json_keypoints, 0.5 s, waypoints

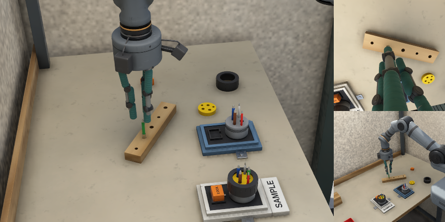R 650 89 955, 1 -1 -100, 50 -87 1, 24. Camera 674 1090 1677, -6 -81 -59, -99 11 -4
{"arm": {"points": [649.6, 89.7, 1074.6, 639.3, 107.9, 954.4, 661.2, 69.7, 954.8]}}

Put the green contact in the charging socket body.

{"arm": {"points": [650.3, 89.3, 1041.0, 645.7, 97.8, 921.0, 655.8, 79.8, 921.1]}}
